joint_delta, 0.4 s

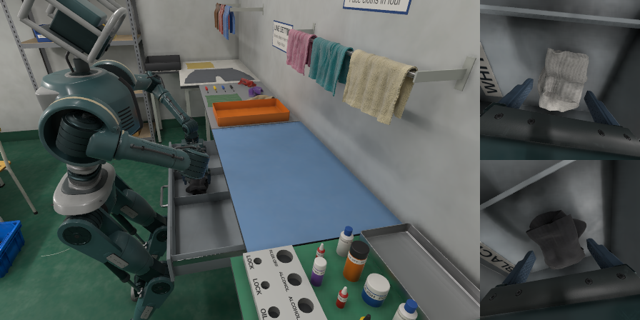R joints 62 -6 -110 77 -119 52 14, 334 162 710, 5 30 -95, -99 16 0, 100. L joints 58 67 -103 107 53 -62 -44, 337 368 710, 3 17 -99, -99 15 -1, 100. Torso joints 395. Base. Camera 305 -917 1472, 18 84 -52, 98 -21 0

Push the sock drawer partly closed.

R573537539610547577517500 L555551540594556408490500 B500500500
